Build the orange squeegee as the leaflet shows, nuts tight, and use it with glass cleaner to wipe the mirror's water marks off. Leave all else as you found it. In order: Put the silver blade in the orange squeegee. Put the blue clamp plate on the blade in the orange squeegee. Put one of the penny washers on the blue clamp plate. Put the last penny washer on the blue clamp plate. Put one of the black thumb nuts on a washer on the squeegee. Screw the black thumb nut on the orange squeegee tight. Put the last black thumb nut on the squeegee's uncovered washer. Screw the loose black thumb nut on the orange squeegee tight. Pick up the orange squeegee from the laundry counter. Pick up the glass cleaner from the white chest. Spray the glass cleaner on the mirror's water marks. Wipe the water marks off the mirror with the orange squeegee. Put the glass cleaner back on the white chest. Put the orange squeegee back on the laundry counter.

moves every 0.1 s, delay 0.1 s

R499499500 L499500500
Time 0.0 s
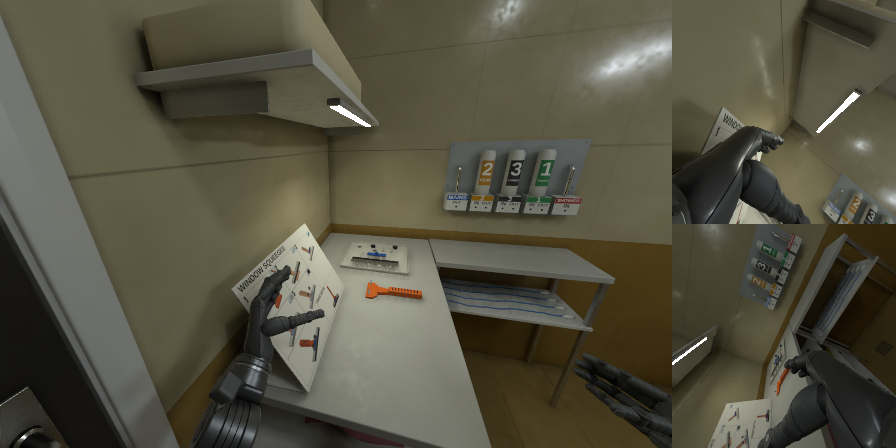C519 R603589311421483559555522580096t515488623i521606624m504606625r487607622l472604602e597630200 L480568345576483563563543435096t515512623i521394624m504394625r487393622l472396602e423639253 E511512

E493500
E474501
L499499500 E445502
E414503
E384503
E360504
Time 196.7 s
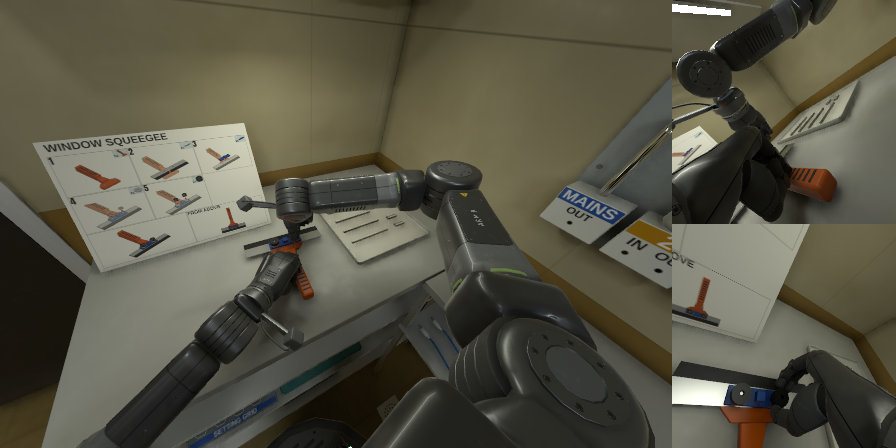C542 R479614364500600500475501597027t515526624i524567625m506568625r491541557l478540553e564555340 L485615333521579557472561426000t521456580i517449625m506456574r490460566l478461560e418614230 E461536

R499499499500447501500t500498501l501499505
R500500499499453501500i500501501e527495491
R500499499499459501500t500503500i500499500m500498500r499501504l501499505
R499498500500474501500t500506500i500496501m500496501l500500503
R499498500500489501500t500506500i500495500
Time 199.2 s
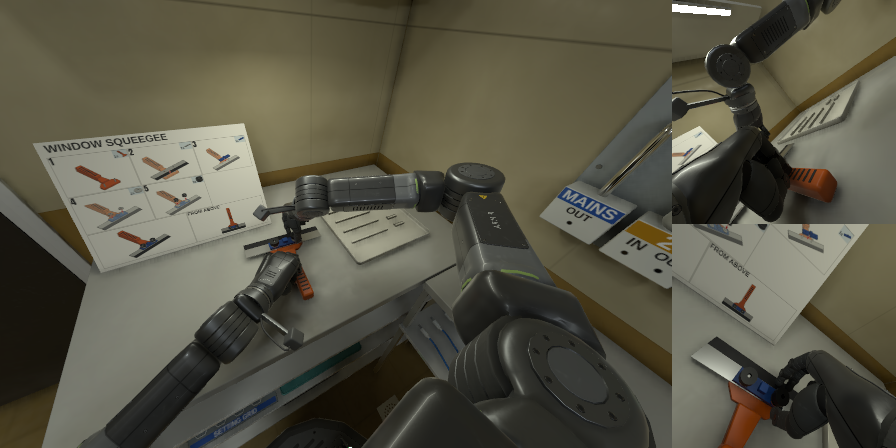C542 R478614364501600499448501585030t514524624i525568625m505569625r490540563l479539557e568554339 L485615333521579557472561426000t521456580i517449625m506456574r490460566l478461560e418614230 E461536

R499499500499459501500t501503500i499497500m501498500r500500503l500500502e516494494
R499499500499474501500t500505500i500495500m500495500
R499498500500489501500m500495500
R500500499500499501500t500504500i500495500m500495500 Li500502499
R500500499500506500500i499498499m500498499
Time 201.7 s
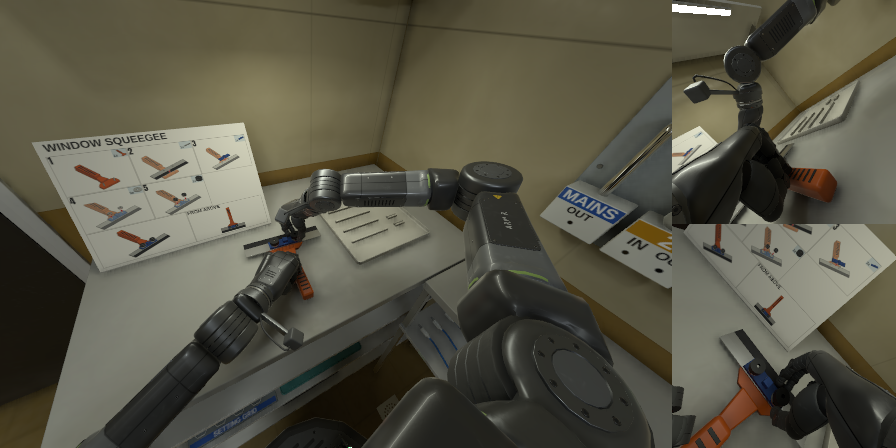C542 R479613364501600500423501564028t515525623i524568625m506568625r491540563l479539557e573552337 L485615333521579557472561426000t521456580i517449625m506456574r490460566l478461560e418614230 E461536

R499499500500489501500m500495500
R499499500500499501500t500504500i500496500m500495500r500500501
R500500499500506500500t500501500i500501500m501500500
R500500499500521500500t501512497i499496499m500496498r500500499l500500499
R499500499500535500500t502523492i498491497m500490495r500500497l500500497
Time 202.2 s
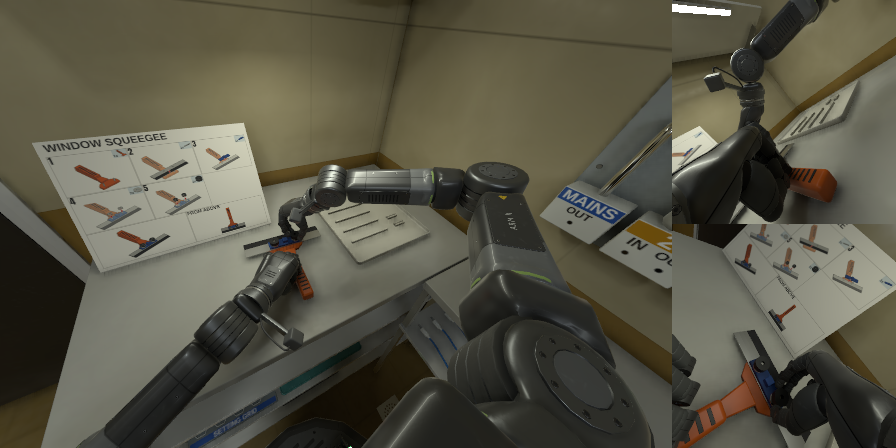C542 R479614364500600500417500556022t515527624i524564625m506565625r490540566l479539560e575552336 L485615333521579557472561426000t521456580i517449625m506456574r490460566l478461560e418614230 E461536

R499499500500545500500i498489497m499489495l501500497
R499499500500551500500t504525491i498488496m499487495r500500497
R499498500500553499500t504529488i498486495m499485493r500500497l501501497
R499498500501554499500t505533485i497484493m500483492e453501510
R499498500501554499500t505535484i497483493m500483492r500500497l500500498
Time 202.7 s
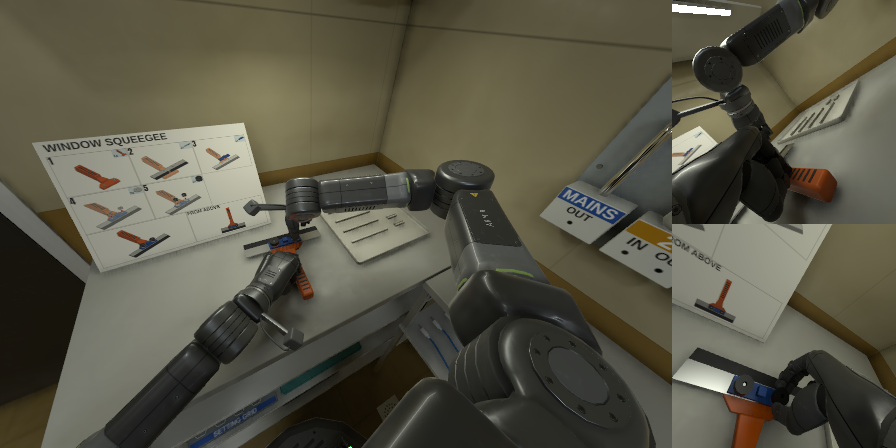C542 R479614364499600499496501600017t515531624i524562625m506563624r490540561l479540555e558554341 L485615333521579557472561426000t521456580i517449625m506456574r490460566l478461560e418614230 E461536

R499498500501554499500t505539481i497480492m499480490r500501497l500500498
R499498499500541499500t505537482i498481493m499481491l500500498e463504502
R500498499500520499500t505535484i498482493m500482492r500501497l500501498
Rt504531486i497484494m502484493l500501498
R500498499t503528489i496487495m500486494r500501498
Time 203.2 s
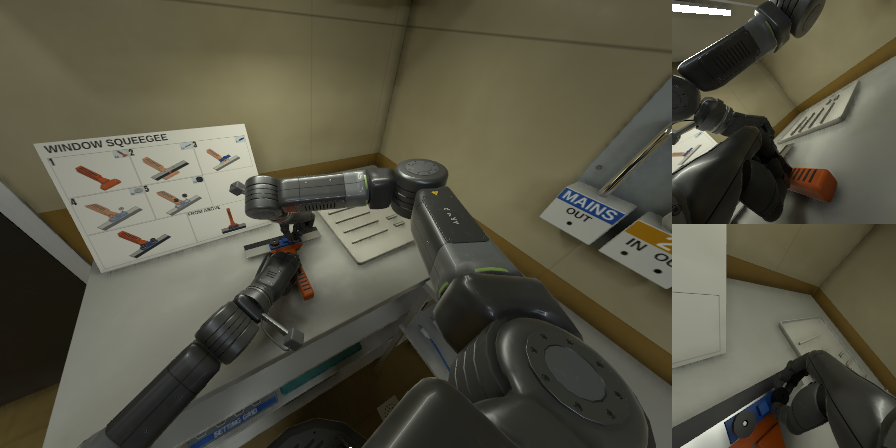C542 R479614364500600500550500587016t515531624i525561625m505563625r490541558l478541553e544556342 L485616333521579557472561426000t521456580i517449625m506456574r490460566l478461560e418614230 E461536

Rt502524491i496489496m500488495l500501499
Rt502521493i497490497m500489496r500501499l500501499
Rt502519494i498491497m500490496r499502499
Rt502518494
R500498498
Rt501518494
Rt502522492i498489496m500488494
Rt502524491i498487496m499486494
Rt501518494i498491497m500490496
R500498499500501500500t500505499i499497499m500497499
R500498499500497500500t500499500i500501500m500501500
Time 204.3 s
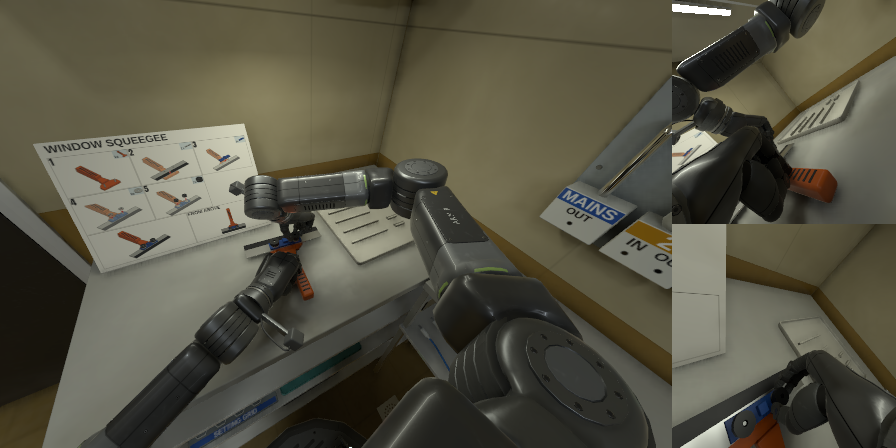C542 R479614364500600500550500587017t515531624i524562625m506563625r490543556l478542551e544556342 L485616333521579557472561426000t521456580i517449625m506456574r490460566l478461560e418614230 E461536

R500498499500478500500t500498500i500501500m500501500
R500498499500458500500t500498500i500502500m500502500
R500499499500447500500t500498500i500502500m500502500e547494495
R500499499499445500500t500496500i500504500m500504500
R500499499499445501500t500497500i500503500
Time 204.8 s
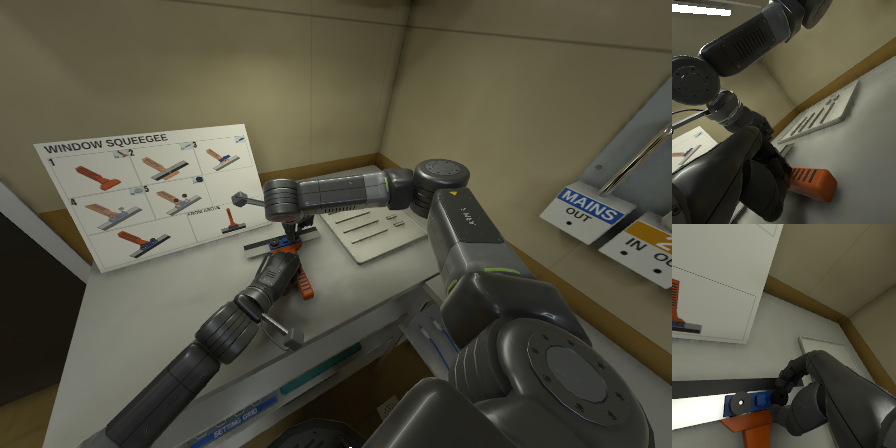C542 R478614364500600500504500600023t515527624i524565625m506566626r490543556l478542551e556554341 L485616333521579557472561426000t521456580i517449625m506456574r490460566l478461560e418614230 E461536

R500499499500446501500r500498504l501498502
R500499499500450501500i500501500r500499504l500499503e532494490
R500500500500455501500r500498507l501498506
R499499501500466501500t500505500i500495500m500494499r500499508l501498507
R499499501500482501500t500504500
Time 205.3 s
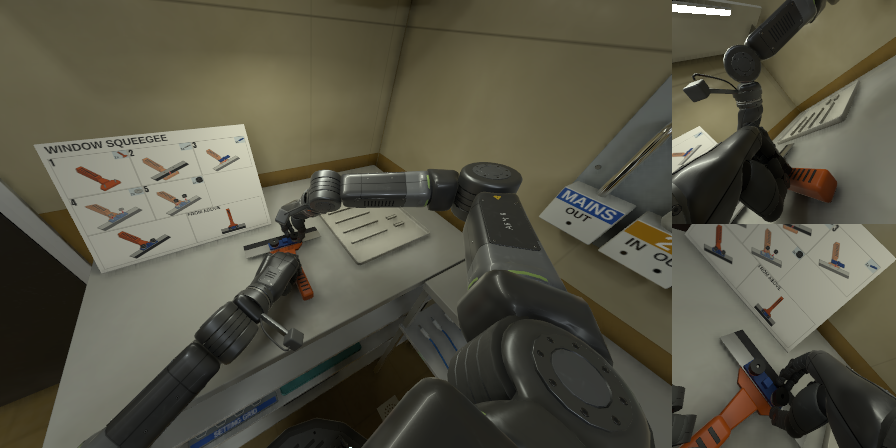C542 R478614364500600500419500559029t515525624i524568625m506569626r490541561l478540555e575552336 L485616333521579557472561426000t521456580i517449625m506456574r490460566l478461560e418614230 E461536

Rt500504500i499495500m500495500
R500500499500502500500t500501500i499500500m500501500
R500500499500513500500t501512497i499495498m500496498r500500499l500501499
R500500499500528500500t502523492i499490496m500490495r500500497l501500497
R499499499500541500500t502521493i499490497m500490496
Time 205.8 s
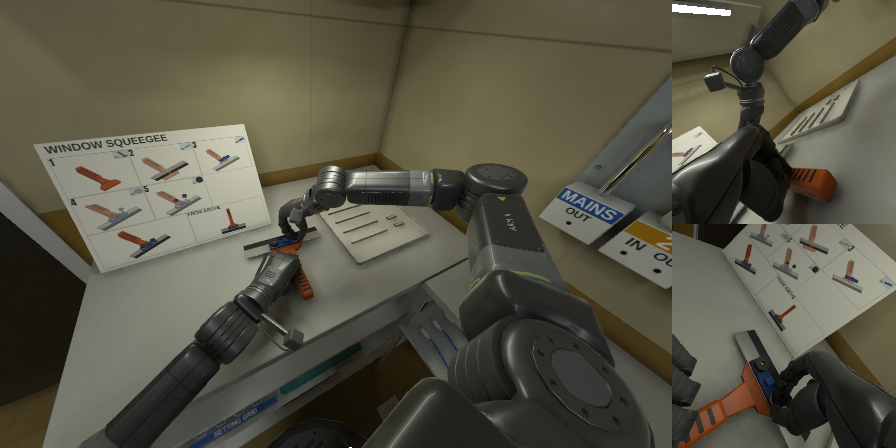C542 R478614364500600500418500557021t515528624i523563625m506565625r490541566l479539559e575553336 L485616333521579557472561426000t521456580i517449625m506456574r490460566l478461560e418614230 E461536

R499498500500548500500t502523492i498489497m500489496r500500497l501500497
R499498500500552500500t503526490i498487496m499486494r500500497l501500497e463500511
R499498500500554499500t504530487i497485494m499484493
R499498500500554499500t504533485i497484493m499482492r500500497l500500498 Li500502499
R500498500500554499500t504535483i497483493m499482491l500500498e451503506
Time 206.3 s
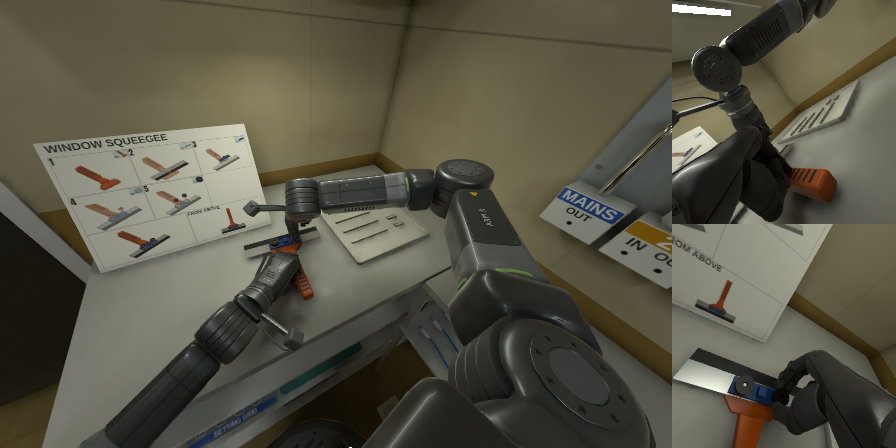C542 R478614364500600499487501599017t516531624i524561625m506564625r490540561l479539555e561554341 L485616333521579557472561426000t521456580i517449625m506456574r490460566l478461560e418614230 E461536

R500498499501550499500t503528489i498486495m499485494
R500498498501532499500t501508498i499496499m500496499r500500501l501500500 Li500502499
R500498498500508500500t500499500i500501500m501500500l501500501 Li500502499
R501498499500479500500t500498500i500502500m501501500 Li500502499
R501499499500457500500t500498500i500501500m500501500l500500501e538493498 Li500502499
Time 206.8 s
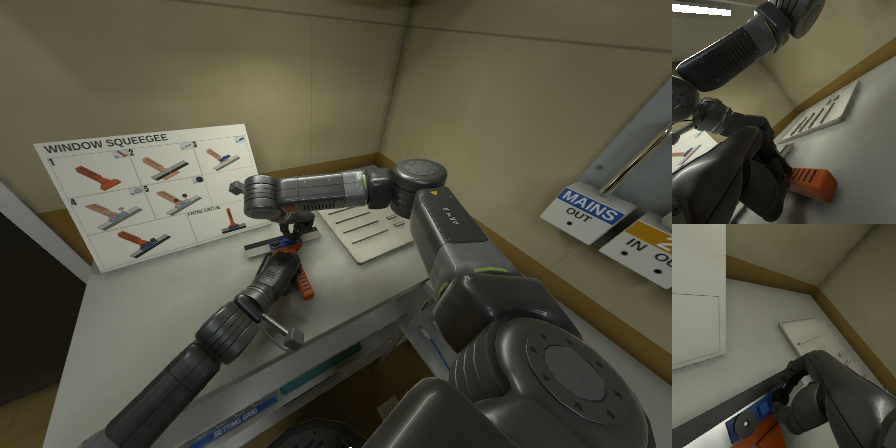C542 R478614364500600500547500588020t516530624i524563625m506566625r490540560l479539554e547555342 L485616333521579557472561426000t521456580i517449625m506456574r490460566l478461560e418614230 E461536

R501499499500447500500t500498500i500502500m500502500 Li500502499
R500499499499445500500t499497500i500503500m500503500 Li500502499
R500500499499444500500m500502499e547497490 Li500502499
R500499499500445501500r500500501l501500501
R499499499500449501500i500502500r500500502l500500502e532495490
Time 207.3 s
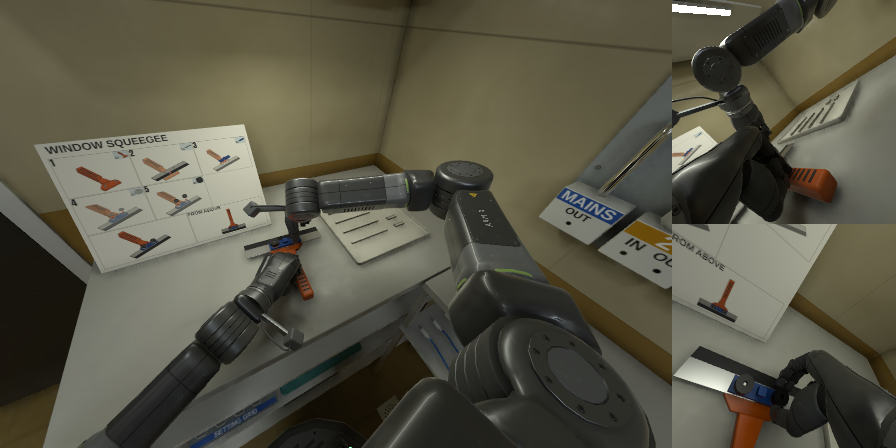C542 R478614364501600499456501590027t515526624i524566625m506568625r490540561l479539555e569553338 L485615333521579557472561426000t521456580i517449625m506456574r490460566l478461560e418614230 E461536

R499498499500454501500t500499500m500501500l500500503
R499498500500466501500t500504501i500496501m500497501r500500504l500500504
R500498500500481502500i500496501
R500499500500495501500i499495500
R500500499500502500500t500500499i500496499m500495500e500497500
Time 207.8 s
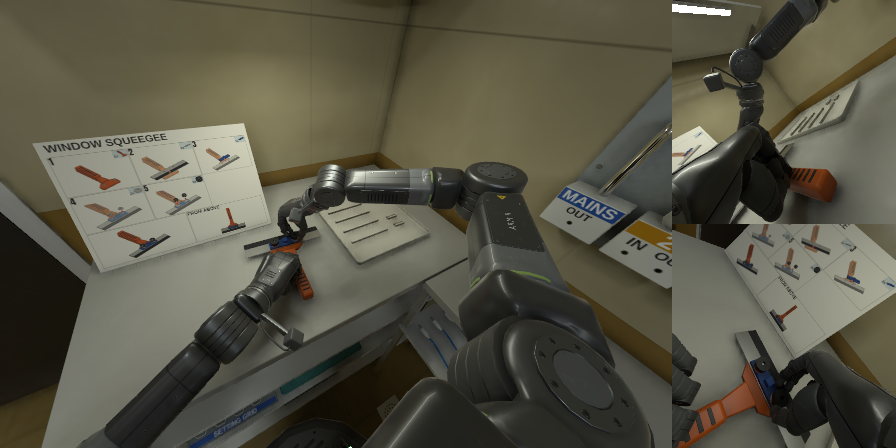C542 R478613364500600500414500551024t515527625i524566626m506566625r490540565l479539559e575552336 L485615333521579557472561426000t521456580i517449625m506456574r490460566l478461560e418614230 E461536

R499500499500513500500t500511497i499494498m500496498e497500501
R499499499500528500500t501522492i499489496m500491496r500500497l500500498
R500500499500541500500t504535486i497484494m500486493l501500497
R499499500500548500500t504529488i498487495m499487494r500500497
R499498500500552500500t504530488i497486495m499485493r500500497l501501497e464501511
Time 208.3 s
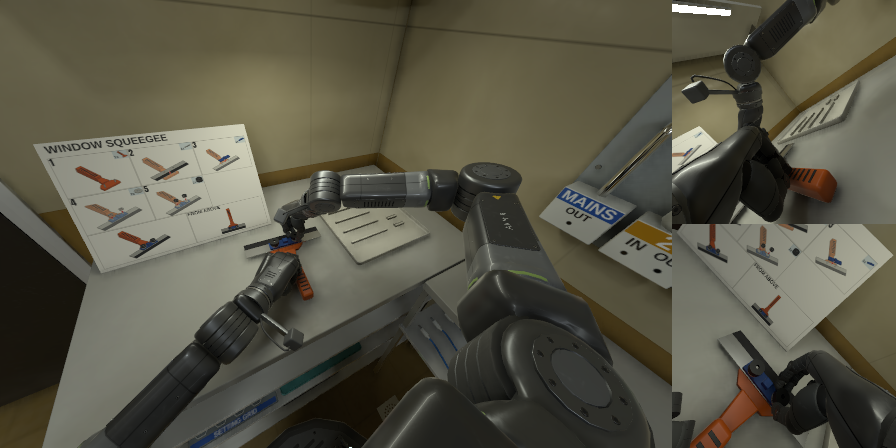C542 R478614364500600499436501577017t515531624i524561625m506564625r490540564l479539558e572553337 L485616333521579557472561426000t521456580i517449625m506456574r490460566l478461560e418614230 E461536

R499499500501554500500t503527489i498487495m499486494r500500497
R500498500501554499500t503528488i497486495l500500498
R500498500500554499500t503529487m500485493r500500497l500500498e450503506
R500498499500549499500t502521492i498490496m500489495r500500498
R500498499500532499500t500506499i500497499m500497499r500500501l500501500 Li500503499
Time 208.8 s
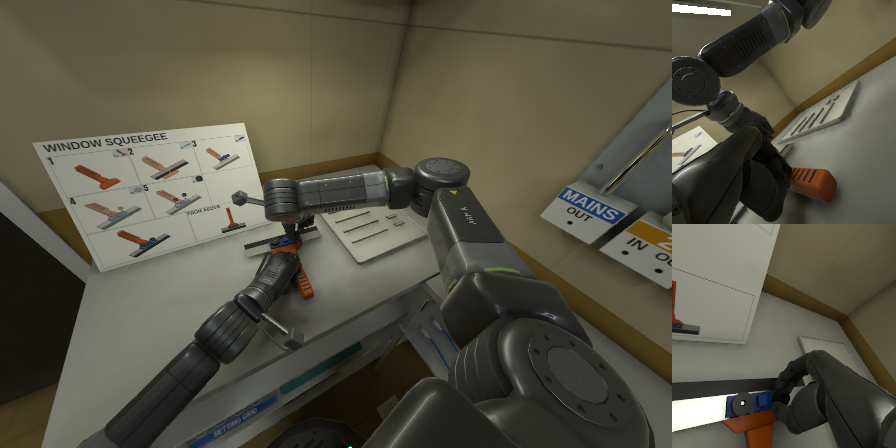C542 R478614364499600500533501594016t516532624i524561625m506565625r490540559l479540554e546555342 L485615333521579557472561426000t521456580i517449625m506456574r490460566l478461560e418614230 E461536

R500498498500509500500t500499500i501500500m499500500l500500501
R501498498500479500500t500498500i500501500m500501500
R500499499500457500500t500498500i500501500m500501500e537492498
R500499499500447500500t500498500i499502500m500502500
R500499499500445500500t500496500i500503500m500504500
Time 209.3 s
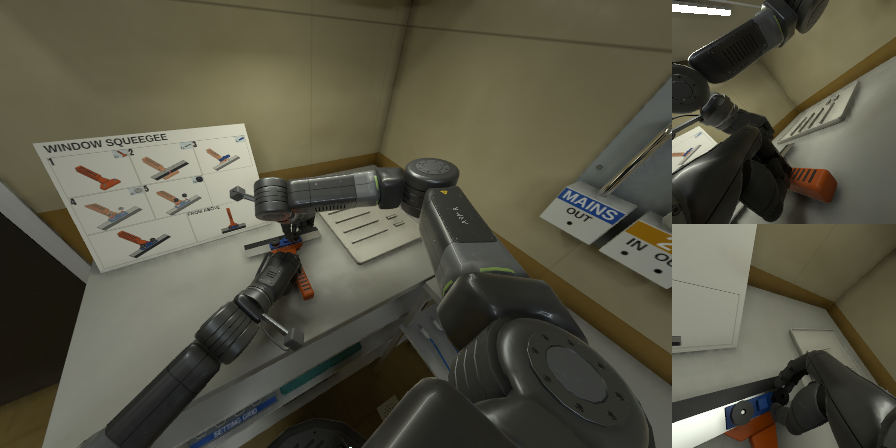C542 R478614364500600500523500597021t516529624i525564625m506567625r490540561l478540554e551554342 L485616333521579557472561426000t521456580i517449625m506456574r490460566l478461560e418614230 E461536

R500500499500445500500m500503500e548497490
R500499499500445500500i500503500m500501500r500500501l501500502
R500499499500449501500t499499500r500500502l500500503e534495489 Li501504498
R500498500500454501500t499499500i499502500
R500499500500466501500t499504500i499496500m501495500r500500504l500500504
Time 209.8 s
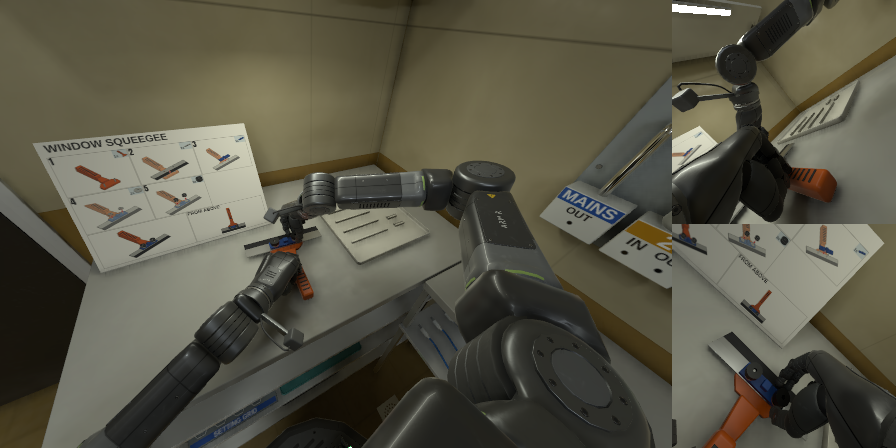C542 R478614364501600500428501570029t515525624i524568625m506570625r491540562l479540557e574552337 L485616333521579557472561426000t521456580i517449625m506456574r490460566l478461560e418614230 E461536

R499499500500481501500i500496500 L498508499
R499499500500494501500i500496500m500495500
R499499499500501501500t500499500i501500500m500499500
R500500499500513500500t501511497i499496499m500496498r500500499l500500499
R500500499500529499500t503528490i498488496m499488494r500500498l500500497
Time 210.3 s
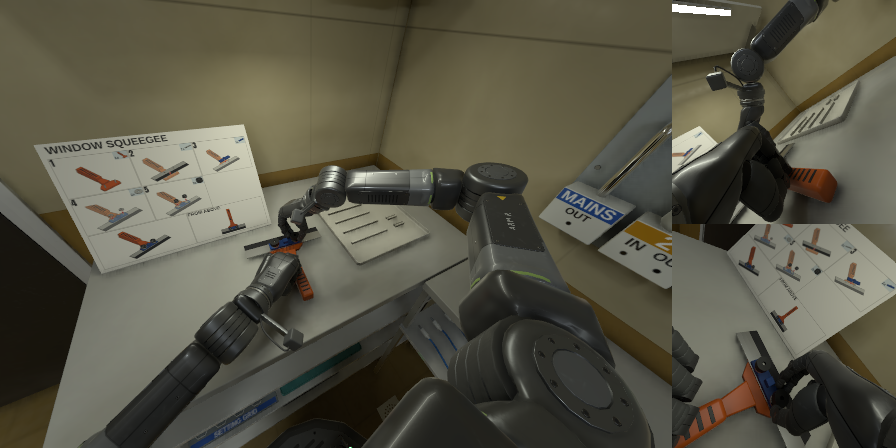C542 R478614364500600500414500551023t515527624i524564625m506564625r491540566l479539560e575552336 L484616333521579557472561426000t521456580i517449625m506456574r490460566l478461560e418614230 E461536

R499499499500541500500t504538483i497482493m499482491r500500497l501500497
R498498500500548500500t504531487i498486495m499484493r500500497
R499498500500552500500t505534485i498484494m500482492r500500497l501501498e463500511 Li500503498
R499498500501554500500t506537481i498481492m499480490r500500497l500500498
R499498500501554499500t506538480l500500498
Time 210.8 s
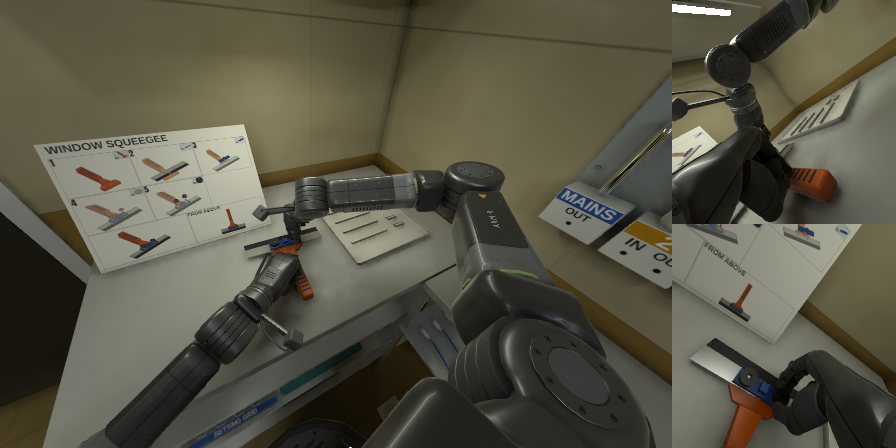C542 R478614364500600499468501595017t515531623i523562624m506564624r491540562l479540556e565553339 L484616333521579557472561426000t521456580i517449625m506456574r490460566l478461560e418614230 E461536

R499498500500555499500t505535483i497483493m499481491r500500497l500500498e449502507
R499498500500550499500t504532485i496485494m502483492l500501498
R500497499501531499500t503529487i496486495m503484493r499501498l500501498
R500498498500512499500t502522491i498490496m502487494r499501498l500501498
Rt501516494i498492497m501491496l500501498
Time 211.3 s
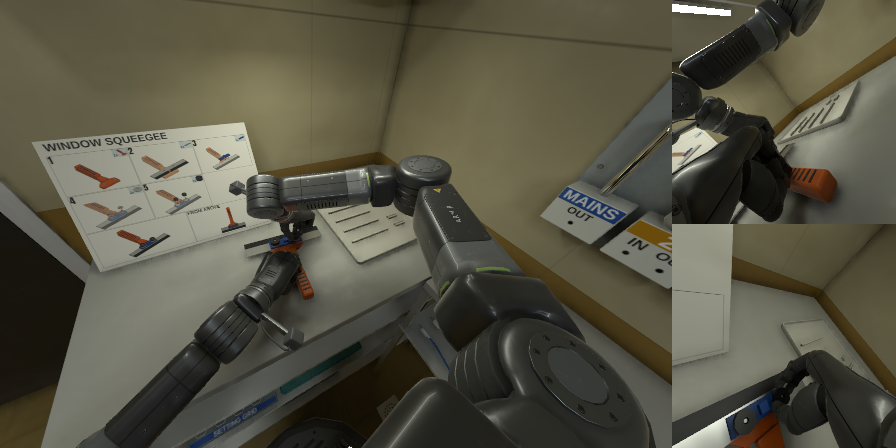C542 R479614364500600500548500587016t516532623i524562624m505564625r491540558l479541553e545554342 L485615333522579557472561426000t521456580i517449625m506456574r490460566l478461560e418614230 E461536

R500498499t500515495m500490496r500501499
Rt500510497i498494498m500493497
R500498499500500500500t500503499i500498499m500498499l500500501
R500498499500496500500t501500500i501500500m500501500r500499501
R500498499500477500500t500499500i500501500m500501500
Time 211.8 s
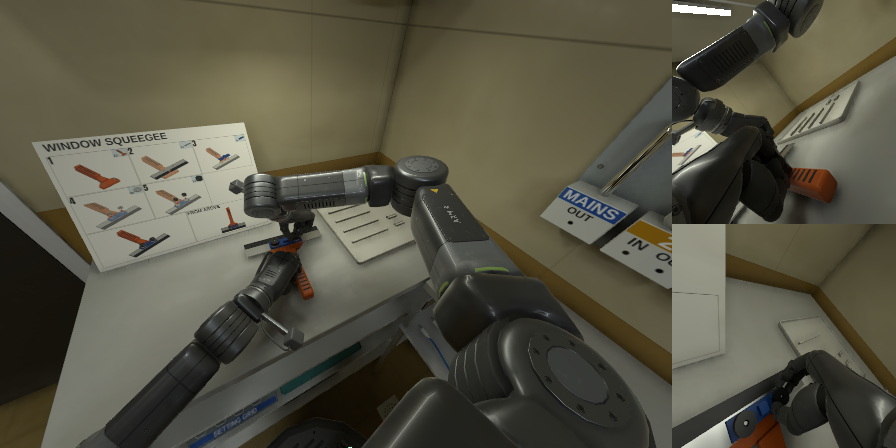C542 R479614364500600499549501587019t516530623i525563625m505565625r490541557l478542552e544554342 L485615333521579557472561426000t521456580i517449625m506456574r490460566l478461560e418614230 E461536

R500499499500458500500t500499500i500502500m500502500
R500499499500448501500t500498500i500503500m500502500e547494495
R500499499500445501500t499497500i500504500m500504500
R500499499500444501500t499497499i500502500m500502500
R500500499500446500500e541498489
